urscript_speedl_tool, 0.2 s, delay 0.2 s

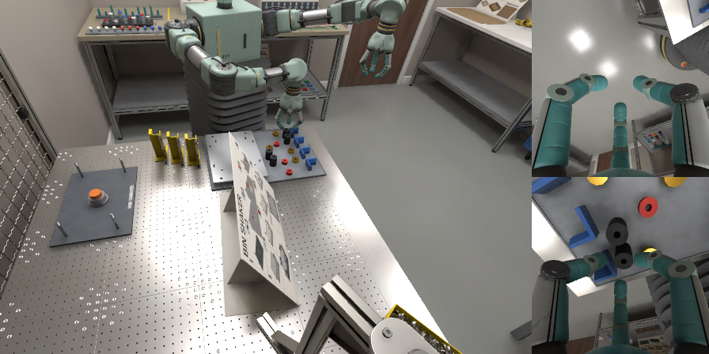R 136 692 1054, 0 100 0, -79 0 62, 38, tips 0 -27 146, 23 13 146, -23 14 146. L 443 472 1116, 0 100 0, -98 0 -22, 37, tips 0 27 146, 23 -13 147, -23 -13 146. Base. Camera 767, 4 69 72, 100 -6 0

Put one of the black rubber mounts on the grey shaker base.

speedl(in_tool([0.000, 0.000, 0.000, 0.00, 0.00, 0.00]), a=5) # right
rq_move(186) # right
set_thumb([0.000, 0.000, 0.000]) # right
set_index([0.000, 0.000, 0.000]) # right
set_middle([0.000, 0.000, 0.000]) # right
speedl(in_tool([0.000, 0.000, 0.000, 0.00, 0.00, 0.00]), a=5) # left
rq_move(188) # left
set_thumb([0.000, 0.000, 0.000]) # left
set_index([0.000, 0.000, 0.000]) # left
set_middle([0.000, 0.000, 0.000]) # left
set_base([0.000, 0.000, 0.00])
